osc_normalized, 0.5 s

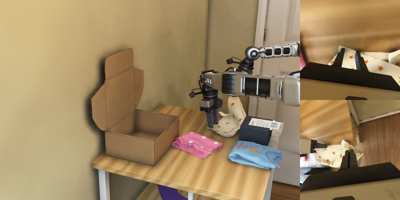R 544 -209 102, 22 31 -93, 35 -91 -22, 2. L 528 -25 16, -15 -5 -99, 3 -100 5, 33. Base. Camera -257 1237 652, 64 -69 -34, -74 -68 0

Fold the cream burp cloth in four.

[0.060, 0.042, -0.008, -0.016, 0.013, -0.076, 1.00, 0.086, 0.033, 0.000, 0.003, -0.009, 0.058, 0.35, 0.000, 0.000, 0.000]
